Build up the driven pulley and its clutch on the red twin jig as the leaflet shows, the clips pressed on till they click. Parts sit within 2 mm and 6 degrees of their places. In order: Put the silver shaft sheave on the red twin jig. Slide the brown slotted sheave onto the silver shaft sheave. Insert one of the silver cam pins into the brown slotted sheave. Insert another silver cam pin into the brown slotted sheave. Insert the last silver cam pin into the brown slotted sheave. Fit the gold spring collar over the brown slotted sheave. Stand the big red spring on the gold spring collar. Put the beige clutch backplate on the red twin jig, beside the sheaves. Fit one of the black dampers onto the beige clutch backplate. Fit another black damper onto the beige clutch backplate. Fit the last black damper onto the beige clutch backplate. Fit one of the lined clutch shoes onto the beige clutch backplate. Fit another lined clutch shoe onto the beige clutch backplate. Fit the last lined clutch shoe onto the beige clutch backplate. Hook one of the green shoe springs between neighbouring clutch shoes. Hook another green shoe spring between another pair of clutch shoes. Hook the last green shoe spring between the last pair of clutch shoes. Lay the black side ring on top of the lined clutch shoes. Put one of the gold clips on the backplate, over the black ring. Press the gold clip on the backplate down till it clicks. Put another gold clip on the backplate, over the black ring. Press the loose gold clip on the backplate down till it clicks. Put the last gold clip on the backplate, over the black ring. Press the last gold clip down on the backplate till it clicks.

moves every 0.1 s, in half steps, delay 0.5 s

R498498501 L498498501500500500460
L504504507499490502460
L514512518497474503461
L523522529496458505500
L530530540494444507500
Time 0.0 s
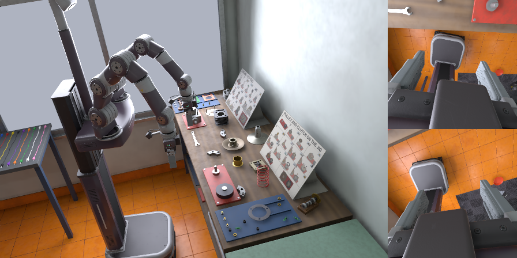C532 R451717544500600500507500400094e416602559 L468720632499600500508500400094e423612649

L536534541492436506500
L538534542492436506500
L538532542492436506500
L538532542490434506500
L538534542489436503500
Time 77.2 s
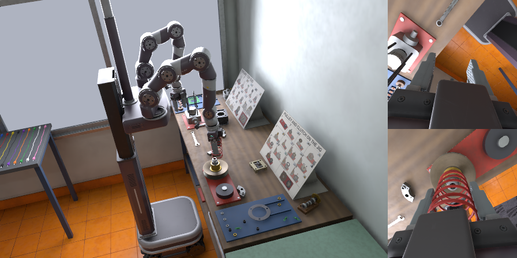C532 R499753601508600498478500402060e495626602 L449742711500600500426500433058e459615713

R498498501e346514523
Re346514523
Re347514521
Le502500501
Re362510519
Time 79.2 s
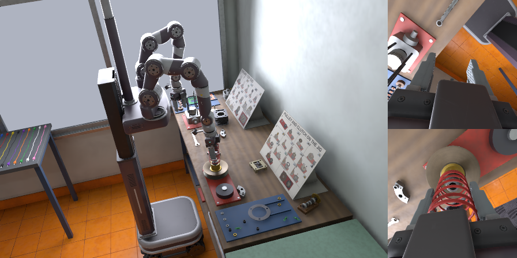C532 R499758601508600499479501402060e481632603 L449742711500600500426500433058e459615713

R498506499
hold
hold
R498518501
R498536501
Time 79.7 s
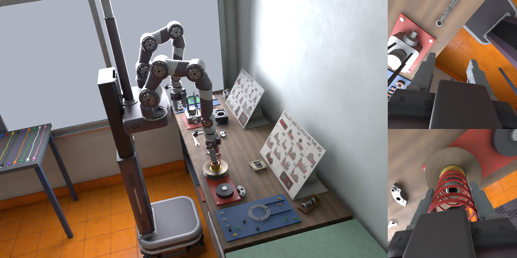C532 R499762601508600498479500402060e486636603 L449742711500600500426500433058e458615713

R498534499
R498520499
hold
hold
hold
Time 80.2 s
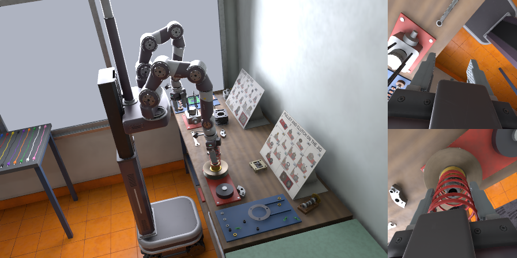C532 R499767601508600498479500402060e488640603 L449742711500600500426500433058e458615713

hold
R498500499502500501514 L504468509
R498494499 L512440524500502500537
R498470501 L528446549500504500500
R498444501 L543466568500504500500
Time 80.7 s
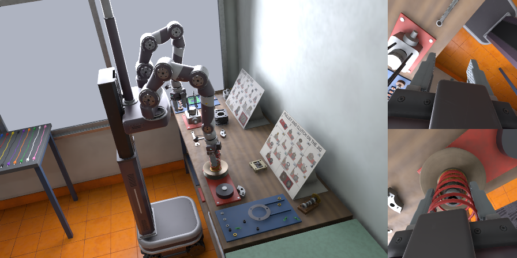C532 R499770601508600498479500402060e489643602 L449742711500600500426500433058e458615713

R499440502 L542484566502504501500
R499446502 L533494553501504502500
R500448500 L529494545
R499448498 L527494543500502500500
R502456501 L522496539501502498500
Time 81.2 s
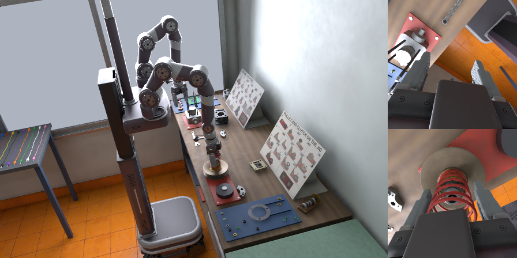C532 R499765601508600499479501402074e486637602 L454732718501600499425500434094e450605719

R509466505 L520498533501502498500
R513470506501500502500 L517498528501502498500
R513472506 L517498528500502500500
R515472506499500502500 L517498530500502500500
R513474506 L517498528500502500500
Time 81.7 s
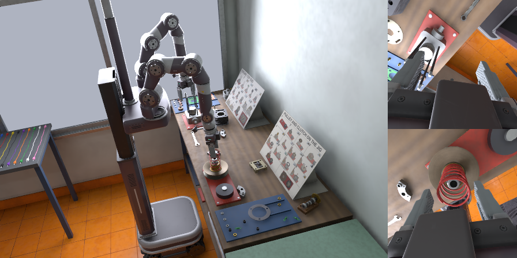C532 R499751601508600499479501402074e481625603 L463731732499600500423499437094e451605726

R532480513501500502500 L526498541501504498500
R565494528500500506500 L542498566502506499500
R585516538500500508500 L553498584502506501500
R585538538502500507500 L558500589502506501500
R565562528503500505500 L558498589500506500500
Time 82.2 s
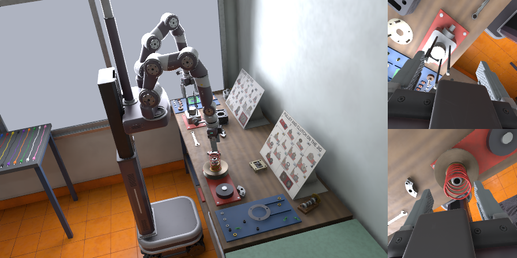C532 R503743603506600499479500402074e478619605 L468731740500600499422499438094e452607730

R534582514 L557496587501506498500
R509580505 L555496586502506499500
R498558499 L553498585502506499500
R496534499501500498500 L550514580502504499500
L545542569502504499500
